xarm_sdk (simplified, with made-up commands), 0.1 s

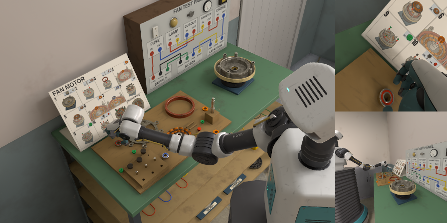R 624 -447 26, 0 0 -100, 86 -51 0, 27, tips 16 18 107, 16 76 108, 6 44 74, -10 40 66, -21 39 59. Base. Camera 257 522 1098, 11 -73 -67, -99 -11 -4
arm.set_servo_cartesian([623.7, -447.4, 26.3, -179.8, 0.0, 59.6])
arm.set_gripper_position(236)
arm.move_thumb(15.9, 18.0, 106.5)
arm.move_index(16.1, 75.8, 107.6)
arm.move_middle(6.1, 43.5, 73.8)
arm.move_ring(-9.5, 40.0, 66.0)
arm.move_little(-21.0, 39.4, 59.3)
base.move(0.0, 0.0, 0.0)

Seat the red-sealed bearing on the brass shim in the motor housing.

arm.set_servo_cartesian([623.3, -447.1, 13.2, -179.9, 0.0, 59.6])
arm.move_index(15.8, 75.9, 107.6)
arm.move_middle(6.1, 43.5, 74.0)
arm.move_ring(-9.6, 40.0, 66.0)
arm.move_little(-21.6, 39.4, 59.5)
